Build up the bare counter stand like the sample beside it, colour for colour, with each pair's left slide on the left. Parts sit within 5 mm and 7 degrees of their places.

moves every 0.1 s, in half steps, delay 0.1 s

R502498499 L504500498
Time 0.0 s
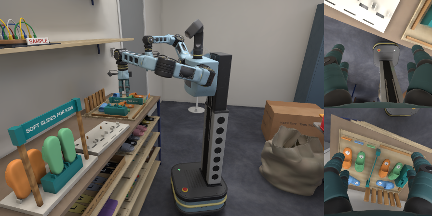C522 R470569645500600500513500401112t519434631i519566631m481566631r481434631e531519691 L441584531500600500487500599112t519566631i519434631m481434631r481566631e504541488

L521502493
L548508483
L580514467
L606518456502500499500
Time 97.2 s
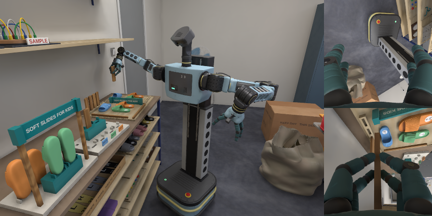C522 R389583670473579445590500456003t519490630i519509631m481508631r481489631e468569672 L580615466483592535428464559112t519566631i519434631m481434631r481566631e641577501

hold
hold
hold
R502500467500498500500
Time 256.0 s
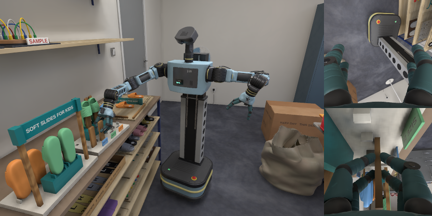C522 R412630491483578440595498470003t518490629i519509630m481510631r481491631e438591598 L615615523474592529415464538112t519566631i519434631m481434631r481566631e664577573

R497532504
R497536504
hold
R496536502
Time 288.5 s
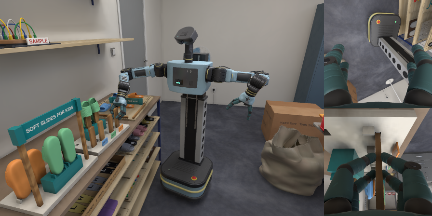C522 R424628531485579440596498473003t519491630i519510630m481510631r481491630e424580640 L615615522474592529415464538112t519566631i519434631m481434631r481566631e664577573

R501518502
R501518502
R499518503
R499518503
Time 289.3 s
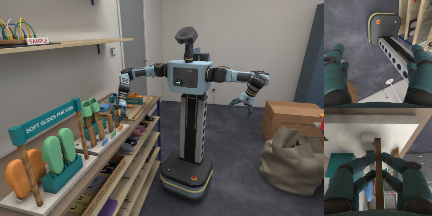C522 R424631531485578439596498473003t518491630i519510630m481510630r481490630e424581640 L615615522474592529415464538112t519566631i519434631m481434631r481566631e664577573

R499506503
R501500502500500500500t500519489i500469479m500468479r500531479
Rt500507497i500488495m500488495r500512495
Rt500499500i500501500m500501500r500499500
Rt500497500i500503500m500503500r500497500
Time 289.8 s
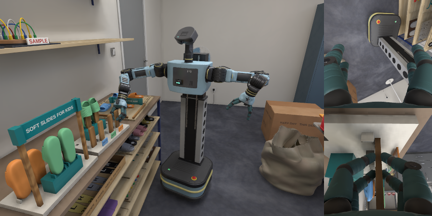C522 R424631531485578440596498473005t518490630i519511631m481511631r481489631e424581640 L615615522474592529415464538112t519566631i519434631m481434631r481566631e664577573

Rt500495500i500505500m500505500r500495500
Rt500494500i500506500m500506500r500494500
Rt500494501m500506500
Ri500503500m500503500
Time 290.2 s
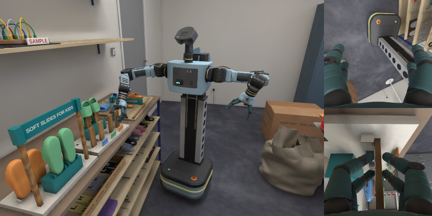C522 R424631531485578440596498473017t518484630i519517631m481517631r481484631e424581640 L615615522474592529415464538112t519566631i519434631m481434631r481566631e664577573

R500494504
R504480516
R506464528
R510450540
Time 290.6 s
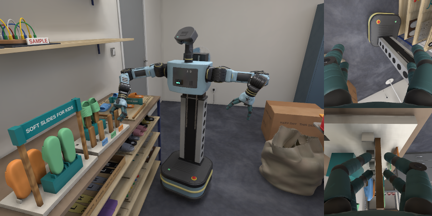C522 R425629533485578440596498473020t518482631i519518631m481518631r481482631e424580642 L615615522474592529415464538112t519566631i519434631m481434631r481566631e664577573

R512442546t500494500i500506500m500507500r500493500
R513430557503498501500t500482500i500518500m500518500r500481500
R510420568506492503500t500477500i500523500m500523500r500477500
R492424584520476512500i500519500m500519500
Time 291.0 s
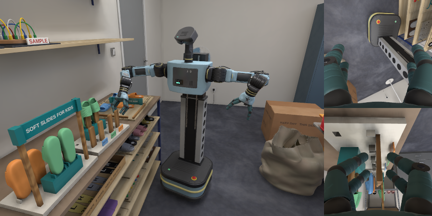C522 R427618542485579440597499474047t518467631i519531631m481531631r481469631e425576651 L615615522474592529415464538112t519566631i519434631m481434631r481566631e664577573

R470436599531460519500r500489500
R449454606542448523500
R434468609547440522500
R425478609547436522500
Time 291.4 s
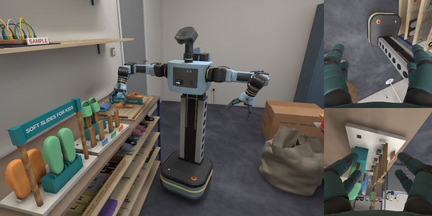C522 R421610556488586451599512495067t518458631i519541631m481542631r481459631e427572658 L615615522474592529415464538112t519566631i519434631m481434631r481566631e664577573

R421486610547434520500
R417494610545434516500
R414498609545432512500
R413504607545430507500
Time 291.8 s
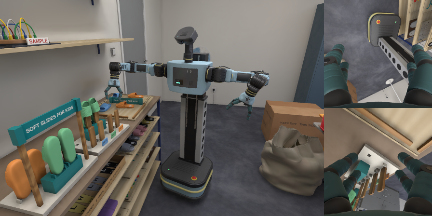C522 R406608577493596473590518541067t518458631i519542631m481542631r481458631e429569664 L615615522474592529415464538112t519566631i519434631m481434631r481566631e664577573

R414508604543430504500
R414514602543430499500
R414518602542430497500
R417524598542430493500
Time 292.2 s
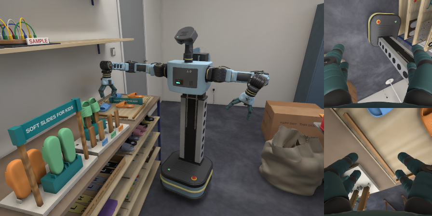C522 R394610592498600492569507572067t518458631i519542631m481542631r481458631e428569663 L615615522474592529415464538112t519566631i519434631m481434631r481566631e664577573

R420530594540428490500
R425544587538430486500
R434556575537434484500
R454568553527450487500
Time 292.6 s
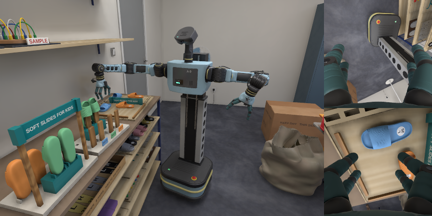C522 R379617609504598517531483594067t518458631i519542631m481542631r481458631e426572657 L615615522474592529415464538112t519566631i519434631m481434631r481566631e664577573

R475568530518468490500
R492550514510484497500
R498526505
hold
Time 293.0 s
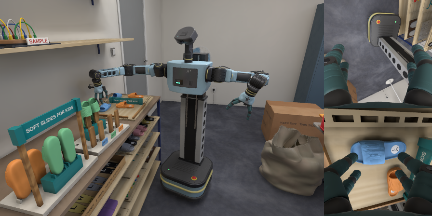C522 R376625612505597525517474595067t518458631i519542631m481542631r481458631e425574654 L615615522474592529415464538112t519566631i519434631m481434631r481566631e664577573

hold
hold
R503516501500498500500
R504534503
R505546502499498498500
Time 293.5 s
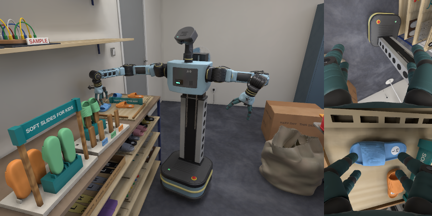C522 R376626612504597526516474595067t518458631i519542631m481542631r481458631e425574654 L615615522474592529415464538112t519566631i519434631m481434631r481566631e664577573

R503546501
R503540501
R501534502
hold
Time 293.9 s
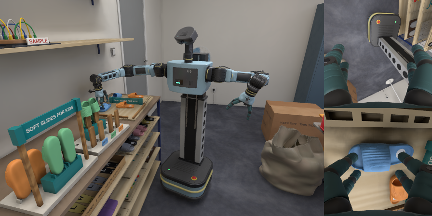C522 R376635612505597526515474595067t518458631i519542631m481542631r481458631e426576654 L615615522474592529415464538112t519566631i519434631m481434631r481566631e664577573

R501510502
hold
Rt500506500i500494500m500494500r500506500
R501502502t500512500i500488500m500488500r500512500
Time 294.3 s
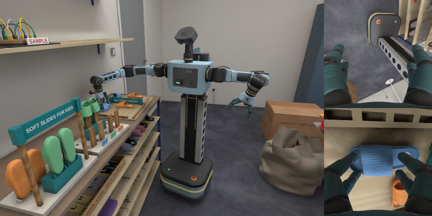C522 R376636612505597525515474595068t518458631i519542631m481542631r481458631e426576654 L615615522474592529415464538112t519566631i519434631m481434631r481566631e664577573

Rt500512500i500488500
Rt500512500i500488500m500488500r500512500
Rt500501500i500498500m500498500r500502500
Rt500502499i500496499m500496499r500504499
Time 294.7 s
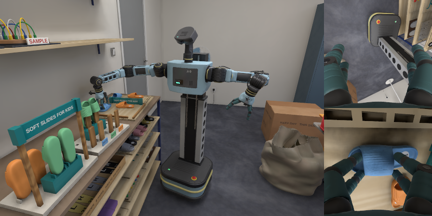C522 R376637612505597525515474595051t518467631i519535631m481535632r481466632e426576654 L615615522474592529415464538112t519566631i519434631m481434631r481566631e664577573

R501496502
R501480502i500495499
R501460502
R503436501
R501418502
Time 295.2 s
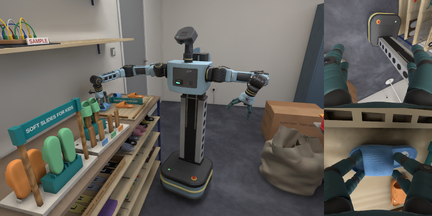C522 R376634612505597525515474595051t518467631i519534631m481534631r481466631e426576654 L615615522474592529415464538112t519566631i519434631m481434631r481566631e664577573

R501396502
R501384502e497476495 Le502500499
R503392501500500500500
R501412502
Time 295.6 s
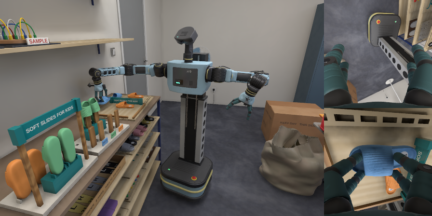C522 R376619612505597525515475596051t518467631i519534631m481534631r481467631e425573654 L615615522474592529415464538112t519566631i519434631m481434631r481566631e664577573

R501434502e498472492 Le502500499
R501458502e502476495
Re502482499
hold
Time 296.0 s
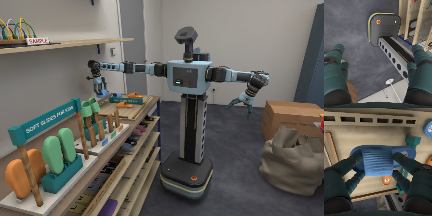C522 R376606612505597525515475596050t518467631i519533631m481534631r481467631e425569653 L615615522474592529415464538112t519566631i519434631m481434631r481566631e664577573

hold
hold
hold
B502502499
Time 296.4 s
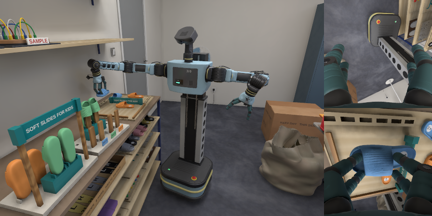C522 R376606612505597525515474596050t518467630i519533631m481533631r481467631e425568653 L615615522474592529415464538112t519566631i519434631m481434631r481566631e664577573

B506509495
B513518490
B520527486
B526534482
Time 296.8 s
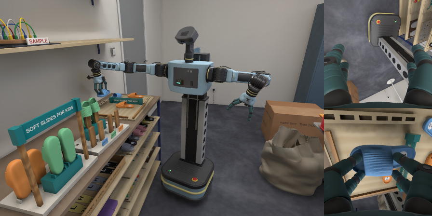C522 R378606611505597525517475595050t518467630i519533631m481533631r481467631e427568651 L615615517475592529416464540112t519566631i519434631m481434631r481566631e665577568

B531541478
B535546474
B538550472
B541553471
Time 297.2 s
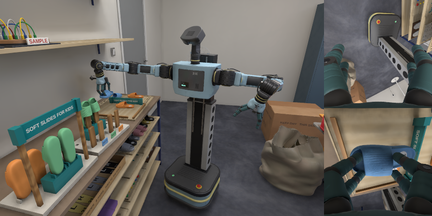C522 R387606602507597525523475594049t518467630i519533631m481533631r481467631e438568639 L617615491477592531419464546112t519566631i519434631m481434631r481566631e670577542

B542555471
B542554470
B540552471
B537549473
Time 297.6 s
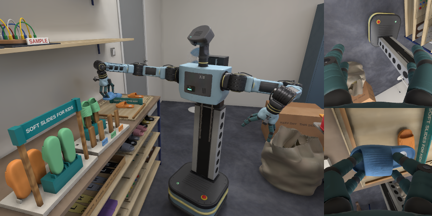C522 R397605589509597524532474591049t518467630i519533631m481533631r481467631e451568623 L617615459480592533423464552112t519566631i519434631m481434631r481566631e674577505

B534545476
B530539479
Ri500498500 B524532482
B518524486
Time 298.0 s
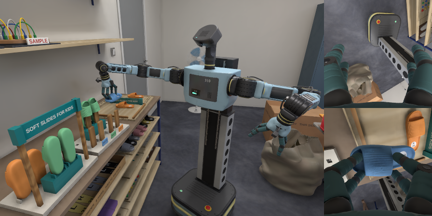C522 R405605578511597524538474589049t518467630i519533631m481533631r481467631e463568606 L614616431482592535427464558112t519566631i519434631m481434631r481566631e674577469

Rr500502500 B511516491
B505507497
hold
hold
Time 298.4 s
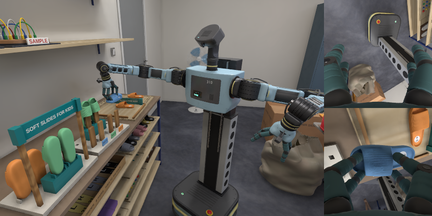C522 R407605576511597523540474588049t518467630i519533631m481533631r481467631e465568602 L613615426483592535428464559112t519566631i519434631m481434631r481566631e674577463

hold
hold
hold
hold
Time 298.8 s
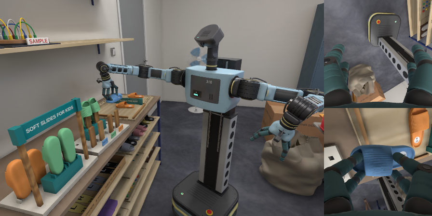C522 R406606576511597523540474588049t518467630i519533631m481533631r481467631e464568602 L613615426483592535428464559112t519566631i519434631m481434631r481566631e674577463

R504498503
hold
hold
hold
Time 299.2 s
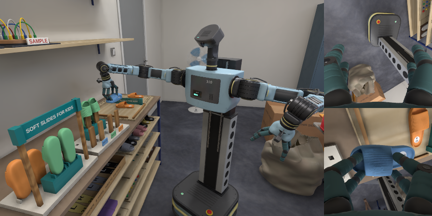C522 R407606576511597523540474588049t518467630i519533631m481533631r481467631e465568602 L613615427483592535428464559112t519566631i519434631m481434631r481566631e674577463

R503474494501504506500e500482500 Le502500499
R502448487502510512500e504466498
R504422466505518525500e502452495
R506406440509528536500e502448487
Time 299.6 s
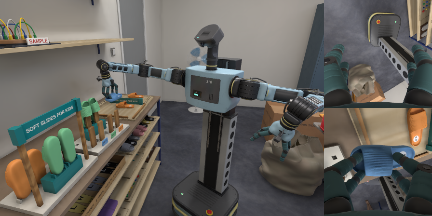C522 R407599574506597524545476586049t518467630i519533631m481533631r481467631e465564602 L613615427483592535428464559112t519566631i519434631m481434631r481566631e674577463

R508402411508536548500e494446472
R507408389508540555500e491448459
R507424375503542560500e487450448
R508438365498542563500
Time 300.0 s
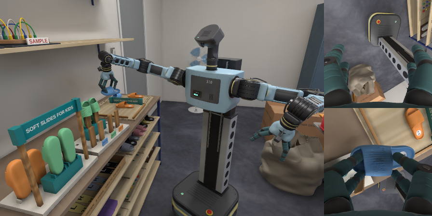C522 R407586560487595529565486575049t518467630i519533631m481533631r481467631e464557599 L613615427483592535428464559112t519566631i519434631m481434631r481566631e674577462

R508448361493542563500
R509458358489540563500
R507466355486540565500
R508474352482538567500
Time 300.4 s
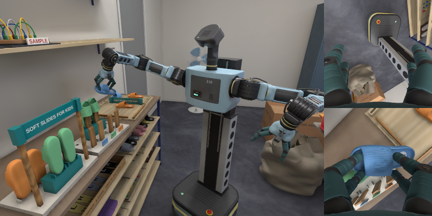C522 R407577537461586533581515557049t518467630i519533631m481533631r481467631e462549587 L613615427483592535428464559112t519566631i519434631m481434631r481566631e674577463

R508480352478534567500
R508486352475532566500
R506492353471528568500
R506500353469526567500e520492370
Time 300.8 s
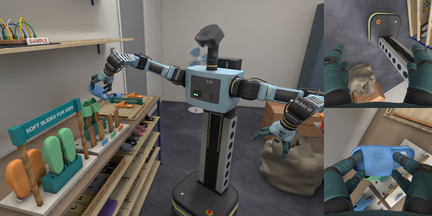C522 R408573512438570534578552536049t518467630i519533631m481533631r481467631e461544569 L613615426483592535428464559112t519566631i519434631m481434631r481566631e674577463

R506506353465524569500e528504368
R505514356461520570500
R506526365459516571500
R504542379456512570500
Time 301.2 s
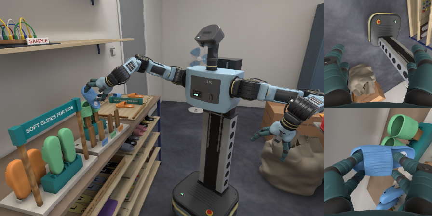C522 R408574487419548533554583513049t518467630i519533631m481533631r481467631e465545547 L613615426483592535428464559112t519566631i519434631m481434631r481566631e674577463

R503556409463508557500
R502568446474502540500
R500558479486500521500
R499538498
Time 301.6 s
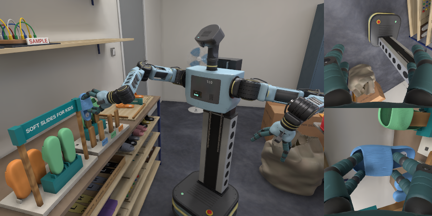C522 R409583472409527530527596494049t518467630i519533631m481533631r481467631e470553531 L613615426483592535428464559112t519566631i519434631m481434631r481566631e674577463

hold
hold
hold
hold
hold
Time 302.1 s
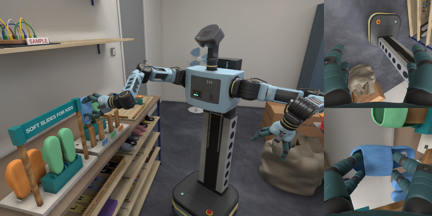C522 R409586471408526529525597492049t518467630i519533631m481533631r481467631e470556530 L613615426483592535428464559112t519566631i519434631m481434631r481566631e674577463

hold
R499498507
R498498508
hold
R498500505
